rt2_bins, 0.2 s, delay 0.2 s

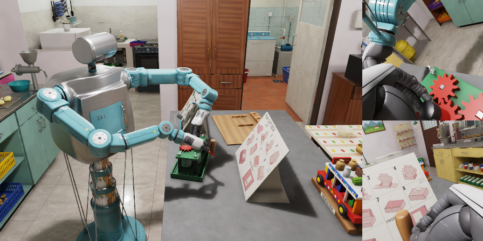R 586 194 195, 17 80 -57, 98 -21 0, 0, tips 14 38 125, 18 50 125, 6 44 72. L 473 268 181, 0 -1 -100, -17 98 -1, 25, tips 15 -27 124, 24 -68 125, 6 -67 125. Base. Camera 1219 -805 854, -57 72 -41, 79 62 -1

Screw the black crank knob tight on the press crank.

0 128 128 128 128 128 128 255 128 128 128 128 128 128 128 128 128 128 128 128 129 127 38 232 129 125 126 128 130 127 128 130 127 128 128 128
